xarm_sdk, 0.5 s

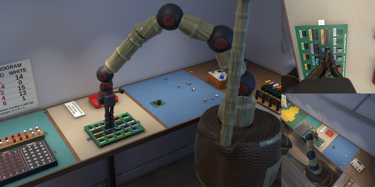R 557 329 45, -1 0 -100, 97 -26 -1, 0. Base. Camera -520 1213 990, 60 -63 -49, -73 -69 -1
arm.set_servo_cartesian([556.8, 328.7, 44.5, -179.7, 0.2, 75.2])
arm.set_gripper_position(0)
base.move(0.0, 0.0, 0.0)

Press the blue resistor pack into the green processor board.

arm.set_servo_cartesian([555.2, 328.0, 46.0, -179.9, 0.1, 75.1])
arm.set_gripper_position(2)
